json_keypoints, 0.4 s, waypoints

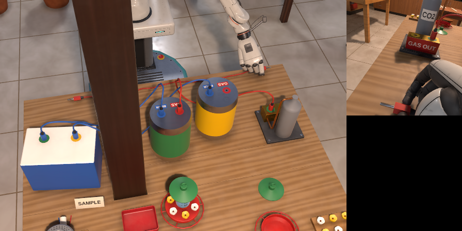R 466 565 8, 5 40 -91, 99 -12 0, 4, tips 24 47 154, 26 83 155, 9 61 91, -14 59 81, -31 59 74. Base. Camera 1821 -163 1563, -59 13 -79, 19 98 1
{"arm": {"points": [459.5, 516.8, 117.5, 453.8, 566.3, 7.7, 477.3, 563.4, 7.8], "thumb": [24.4, 47.3, 154.3], "index": [25.6, 83.2, 155.5], "middle": [9.2, 61.4, 91.3], "ring": [-13.9, 58.7, 81.4], "little": [-30.8, 58.8, 74.1]}, "base": [0.0, 0.0, 0.000]}

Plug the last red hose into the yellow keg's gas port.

{"arm": {"points": [470.9, 501.9, 170.9, 472.4, 541.3, 57.1, 492.3, 540.3, 58.8], "thumb": [26.4, 59.3, 148.8], "index": [27.6, 73.2, 151.0], "middle": [9.2, 63.9, 88.5], "ring": [-14.9, 60.8, 78.9], "little": [-30.5, 59.1, 73.1]}, "base": [-0.3, -0.5, 0.000]}
